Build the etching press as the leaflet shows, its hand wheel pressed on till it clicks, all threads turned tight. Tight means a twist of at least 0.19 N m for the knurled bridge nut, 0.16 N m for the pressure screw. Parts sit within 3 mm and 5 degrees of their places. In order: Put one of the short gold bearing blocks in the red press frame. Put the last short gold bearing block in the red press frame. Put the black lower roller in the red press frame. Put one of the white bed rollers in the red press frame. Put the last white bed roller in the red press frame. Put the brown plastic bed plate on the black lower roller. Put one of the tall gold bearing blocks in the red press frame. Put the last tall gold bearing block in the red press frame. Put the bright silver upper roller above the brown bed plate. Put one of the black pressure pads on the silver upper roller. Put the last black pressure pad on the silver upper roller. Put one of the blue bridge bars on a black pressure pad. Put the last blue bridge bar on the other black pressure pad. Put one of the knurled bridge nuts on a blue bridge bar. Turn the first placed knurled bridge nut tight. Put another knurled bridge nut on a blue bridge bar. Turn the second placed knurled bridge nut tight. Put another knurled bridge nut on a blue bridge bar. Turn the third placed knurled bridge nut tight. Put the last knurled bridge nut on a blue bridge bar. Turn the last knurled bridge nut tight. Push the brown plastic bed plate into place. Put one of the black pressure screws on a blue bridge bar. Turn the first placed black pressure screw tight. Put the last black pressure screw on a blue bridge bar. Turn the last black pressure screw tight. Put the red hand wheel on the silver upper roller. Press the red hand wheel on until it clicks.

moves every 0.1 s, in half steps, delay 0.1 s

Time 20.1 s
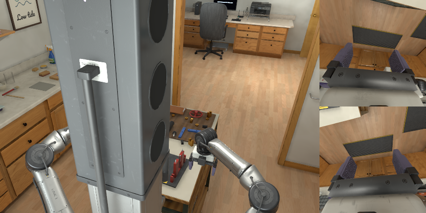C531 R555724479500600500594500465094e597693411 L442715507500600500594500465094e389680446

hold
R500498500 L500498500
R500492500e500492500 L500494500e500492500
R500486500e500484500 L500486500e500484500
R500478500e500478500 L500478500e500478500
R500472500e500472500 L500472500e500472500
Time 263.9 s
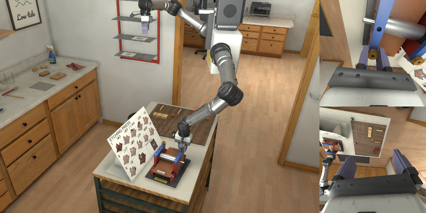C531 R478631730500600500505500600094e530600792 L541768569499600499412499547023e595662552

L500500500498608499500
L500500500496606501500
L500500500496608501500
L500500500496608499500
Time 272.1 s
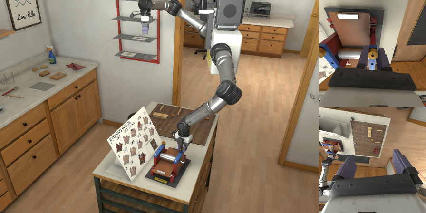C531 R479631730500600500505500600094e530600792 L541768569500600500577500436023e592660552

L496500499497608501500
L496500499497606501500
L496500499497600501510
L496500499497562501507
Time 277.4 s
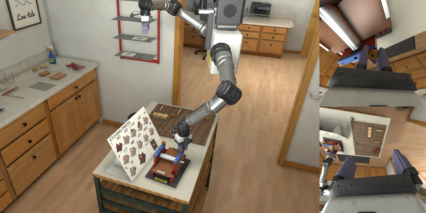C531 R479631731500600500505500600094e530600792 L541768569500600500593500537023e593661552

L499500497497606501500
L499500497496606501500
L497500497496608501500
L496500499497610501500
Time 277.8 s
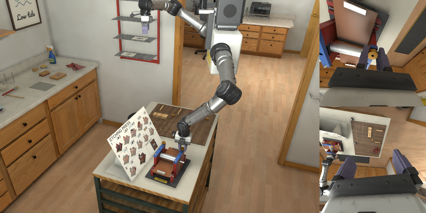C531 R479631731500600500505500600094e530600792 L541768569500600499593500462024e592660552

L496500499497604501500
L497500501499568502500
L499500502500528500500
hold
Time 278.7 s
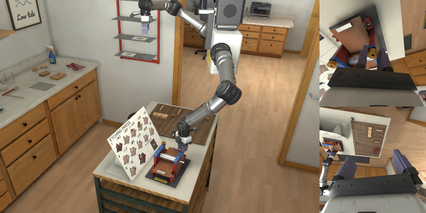C531 R479631730500600500505500600094e530600792 L541768569499600499556499417031e592660552

hold
hold
L501500498500500500465
hold
hold
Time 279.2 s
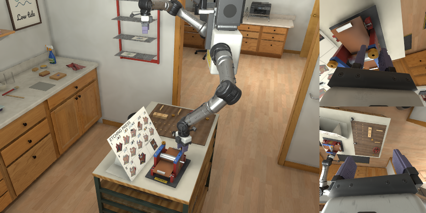C531 R479631730500600500505500600094e530600792 L541768569499600499556499417034e592660552

hold
hold
hold
L499500502500520500500
L499500502500554500500
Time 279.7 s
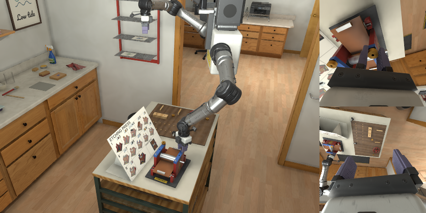C531 R479631730500600500505500600094e530600792 L541768569499600499556499417025e592660552

L500500500500562500500
L500500500500536500500
hold
hold
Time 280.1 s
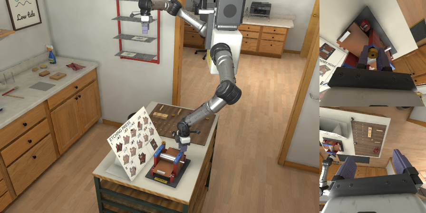C531 R478631730500600500505500600094e530600792 L541768569499600499527499404024e592660552

L500500500500502500512
hold
hold
hold
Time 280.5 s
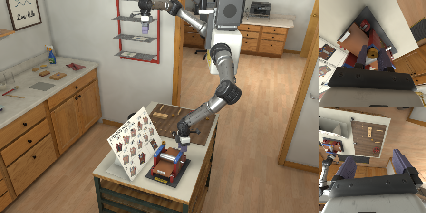C531 R479631730500600500505500600094e530600792 L541768569499600499526499403034e592660552

hold
hold
L499482504500498500500
L499466515500496500504
L497470550500486500500
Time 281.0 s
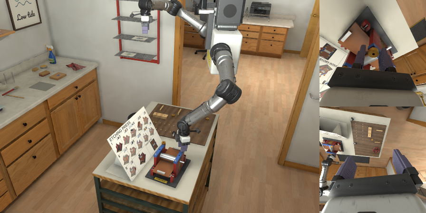C531 R479631731500600500505500600094e530600792 L541765569499600499527499404036e592659552

L496488590500474500500
L494506612500468500500e509570510
L494516612500466500500
L496522611503466499500
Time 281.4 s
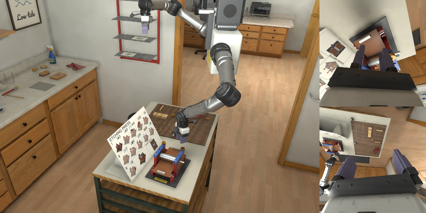C531 R478631730500600500505500600094e530600792 L540764588499600498544499410040e592663552

L494522612502468501500
L494522612500468500500
L496522613500468500500
L494522612500466500500
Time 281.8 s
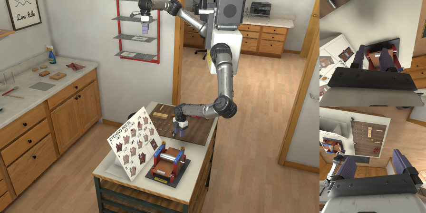C531 R479631730500600500505500600094e530600792 L539768612500600499564499423040e593686559

L494522612502466501500
L494522612503468499500e493602580
L494522611500468500500
L496522613500468500500
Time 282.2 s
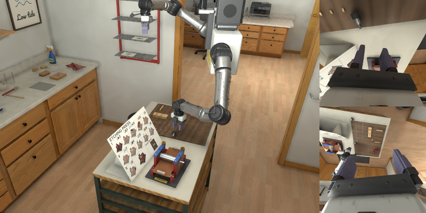C531 R478631730500600500505500600094e530600792 L537773635500600499581500441040e591708574

L496522613500468500500
L494522612500466500500
L496522613502466501500
L494522611502468501500
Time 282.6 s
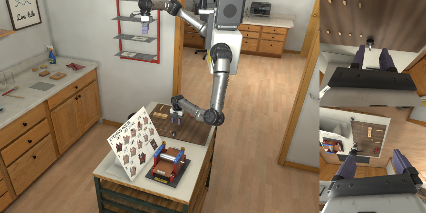C531 R479631730500600500505500600094e530600792 L536778660500600499593499463040e588725594

L494522611500468500500
L494520611500468500500e496540613
L496520613502468501500
L496522613502468501500
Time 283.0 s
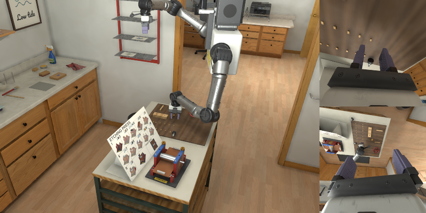C531 R478631730500600500505500600094e530600792 L535782683500600499599500486040e586735617

L494522611500468500500
L493526610500468500500
L495530602502470501500
L497532573502478501500
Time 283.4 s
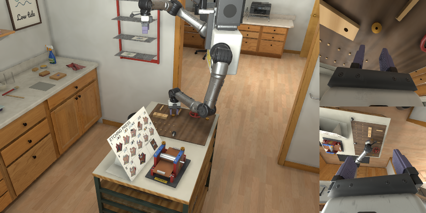C531 R478631731500600500505500600094e530600792 L534788707500600499600500509040e585739641

L499532540500488500500
L499522515
hold
L500500500502500501500
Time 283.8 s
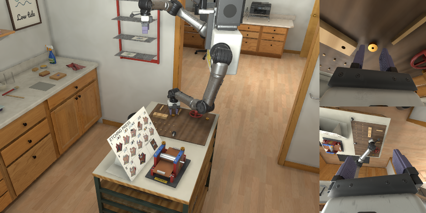C531 R478631730500600500505500600094e530600792 L533793715500600499598500518040e584739652

hold
L501502498
L500514500
L500526500
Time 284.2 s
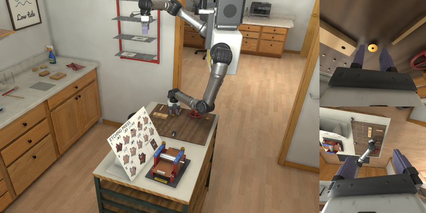C531 R478631730500600500505500600094e530600792 L533794715500600500598500518040e584739652

L500530500
L500526500
L500516500
hold
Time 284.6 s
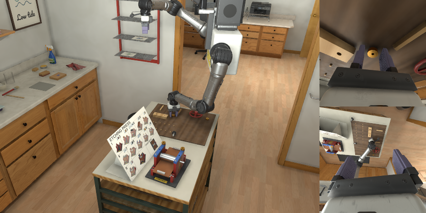C531 R479631730500600500505500600094e530600792 L533800715500600500598500518040e584739653

hold
L500500500500500500461
hold
hold
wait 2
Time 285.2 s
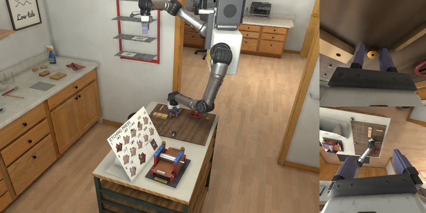C531 R479631730500600500505500600094e530600792 L533800715500600500598500518035e584739653

hold
hold
hold
L501482498
L499462491500496500500
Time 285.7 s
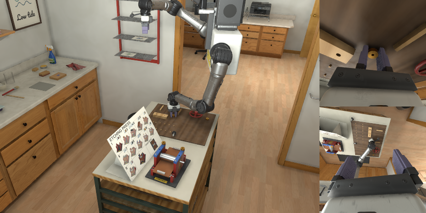C531 R479631730500600500505500600094e530600792 L533800715500600500598500518025e584739653

L492446463500486500500
L486442433500476500500
L481448410500468500500
L479456403500466500500
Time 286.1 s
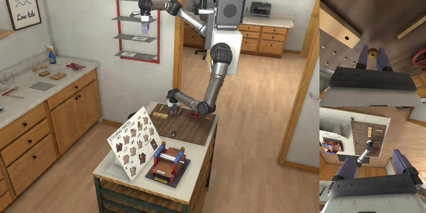C531 R479631731500600500505500600094e530600792 L532790708500600500596500527025e586739647

L479458399500464500500
L479460399499462497500
L479462399499462497500e520498461
L479464399500464500500
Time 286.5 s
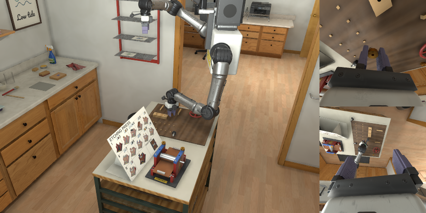C531 R479631730500600500505500600094e530600792 L528780687500600501586500551025e590739635

L479466399500464500500
L477466398498462499500
L477468398498462499500
L479470397500462500500
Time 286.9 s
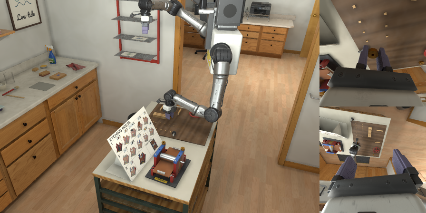C531 R478631730500600500505500600094e530600792 L523773665500600501569499572025e594738627

L479472397500464500500
L479474399500464500500
L477476398498462499500
L478478396498462499500
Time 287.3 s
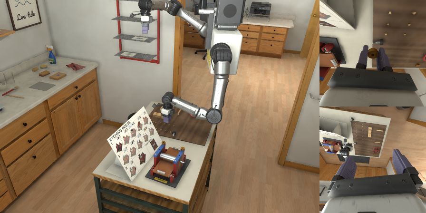C531 R478631730500600500505500600094e530600792 L518766644500600501547499588025e595737619

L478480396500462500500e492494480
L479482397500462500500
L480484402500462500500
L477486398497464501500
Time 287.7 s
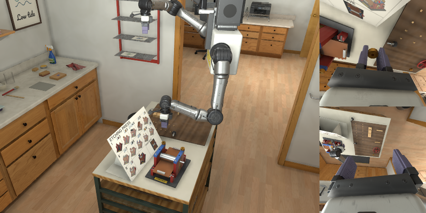C531 R479631730500600500505500600094e530600792 L514762622500600501520499598025e593735614

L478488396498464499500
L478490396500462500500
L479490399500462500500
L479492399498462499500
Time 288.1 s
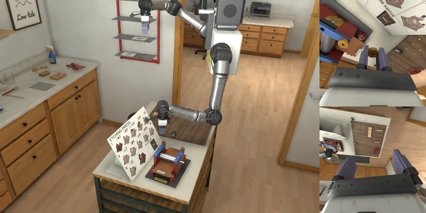C531 R478631730500600500505500600094e530600792 L509760600500600501493499600015e588733609

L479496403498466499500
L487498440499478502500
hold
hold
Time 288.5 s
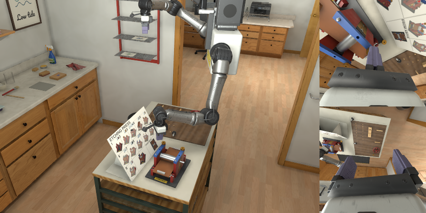C531 R478631730500600500505500600094e530600792 L505758581500600501470499595000e582729604

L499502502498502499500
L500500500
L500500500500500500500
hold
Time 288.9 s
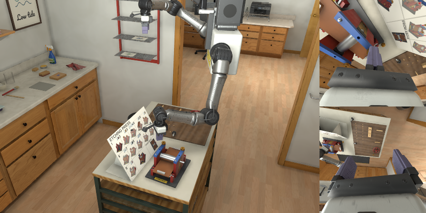C531 R478631730500600500505500600094e530600792 L505758581500600500470500595000e582729604

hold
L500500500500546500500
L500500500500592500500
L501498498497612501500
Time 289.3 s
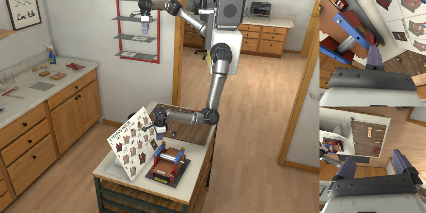C531 R478631731500600500505500600094e530600792 L505759582500600501481499598000e583728602

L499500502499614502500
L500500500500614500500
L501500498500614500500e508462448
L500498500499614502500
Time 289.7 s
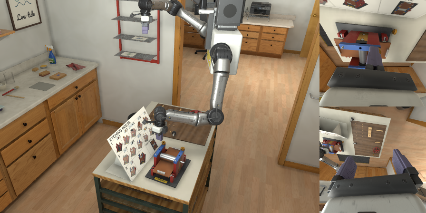C531 R479631730500600500505500600094e530600792 L505759581500600500560500580000e586720588

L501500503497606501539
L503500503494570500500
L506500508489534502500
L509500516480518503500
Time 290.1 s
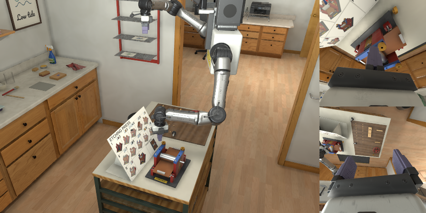C531 R478631730500600500505500600094e530600792 L506758581499600498598501522000e588713579

L512498519471518504500
L513500522468520506500
L514504520468520506500
L512508519466520505500
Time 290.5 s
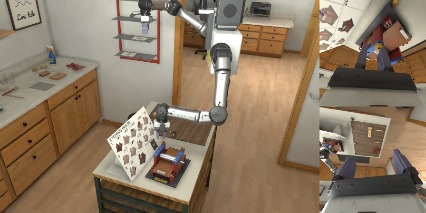C531 R478631730500600500505500600094e530600792 L508758585495598480600507506033e590712577

L513510522466520505500e511506506
L515514524468520506500
L513520524468522506500
L511526523466522507500
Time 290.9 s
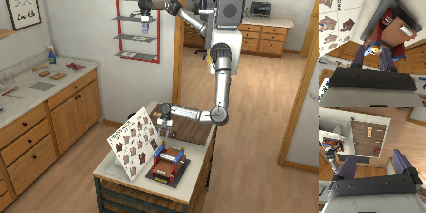C531 R479631730500600500505500600094e530600792 L511760590486590459599510489039e592712578

L513534524466522507500
L513540524468520506500
L511544523466520505500
L512548526466520505500
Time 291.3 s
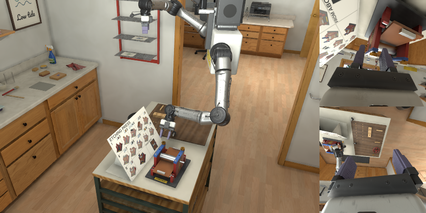C531 R479631730500600500505500600094e530600792 L513767595475577441595509471039e594715581

L512552526466522505500
L512558526468522506500
L510562525470520506500
L510560519478514503500
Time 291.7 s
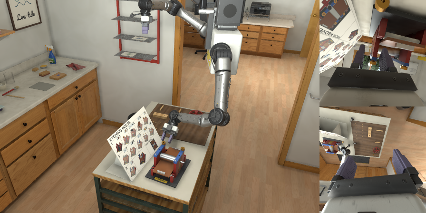C531 R478631730500600500505500600094e530600792 L516778600462559429589504455039e594720587

L505550510487508502500
L501528503
hold
hold
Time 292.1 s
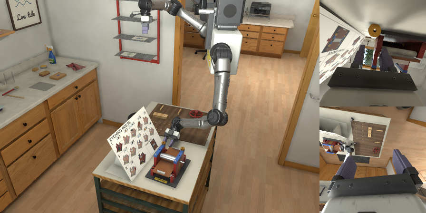C531 R479631731500600500505500600094e530600792 L517789603455550426586500448039e593725593

L494512498
L490526499502502501500
L492534499
L498534499
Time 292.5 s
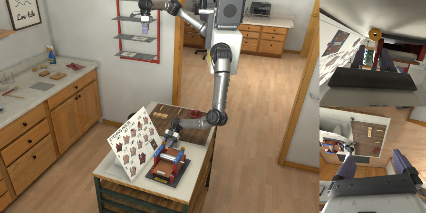C531 R478631730500600500505500600094e530600792 L516791602455550426586500448039e592725594

L502532501
L501528503
L499516502
hold
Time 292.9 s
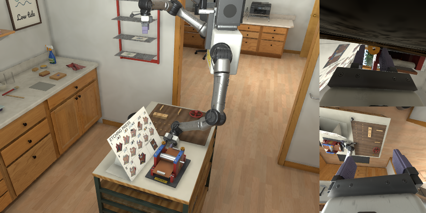C531 R479631730500600500505500600094e530600792 L516798602455550426585500448039e591727598

hold
L500500500500500500461
hold
hold
hold
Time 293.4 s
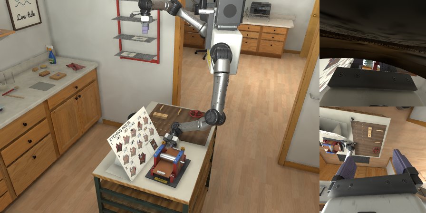C531 R479631730500600500505500600094e530600792 L516799602455550426585500448039e591728598

hold
hold
hold
hold
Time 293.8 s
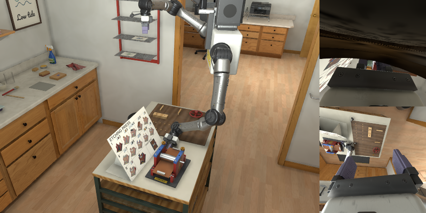C531 R479631730500600500505500600094e530600792 L516799602455550426585500448023e591728598

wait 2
L501480498
L501456498
L500426494501498498500
L503408492505498498500
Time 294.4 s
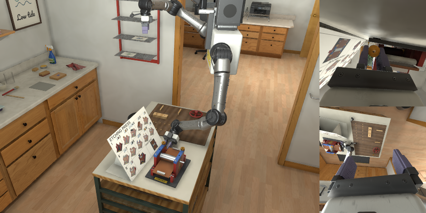C531 R479631730500600500505500600094e530600792 L516792602455551427585500448023e592726596

L503398480512498496500
L506404466520496492500
L508424454527494489500
L510444448533492486500
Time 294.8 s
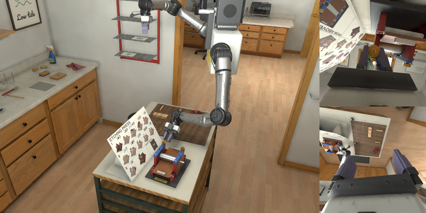C531 R478631730500600500505500600094e530600792 L517772597459561432587502450023e595717583

L511458446534492487500
L512462449536494487500
L512466449536494487500
L512468449535492485500
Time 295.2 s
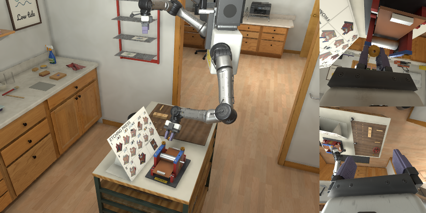C531 R479631730500600500505500600094e530600792 L519763586469580448589506455023e598703569

L512472449535492485500
L512474449534494487500
L512478449536494487500
L511480451537492486500
